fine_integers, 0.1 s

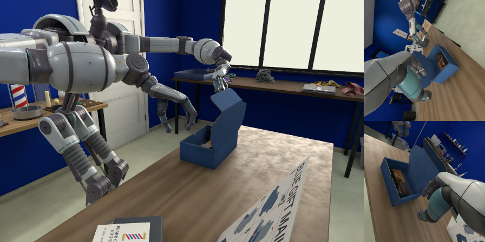R 614 -276 167, 21 -10 -97, 90 41 15, 48, tips 22 23 153, 30 92 155, 6 92 155. L 743 94 204, 46 -25 -85, 22 96 -16, 54, tips 21 -19 154, 30 -93 155, 6 -94 155. Base. Camera 853 -1024 461, -27 90 -33, 96 29 1
61362,-27559,16743,15904,24360,469,4845,2164,2328,15318,3014,9207,15472,599,9218,15490,74298,9381,20403,2437,26126,-2936,5377,2123,-1948,15361,3000,-9300,15457,571,-9430,15451,0,0,0

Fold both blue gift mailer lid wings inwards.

62139,-28266,17718,12038,25282,795,4826,2149,2338,15318,3011,9206,15426,598,9203,15485,75448,8245,20542,5557,24832,-3291,5085,2123,-2031,15305,3000,-9202,15458,621,-9308,15444,0,-2,2
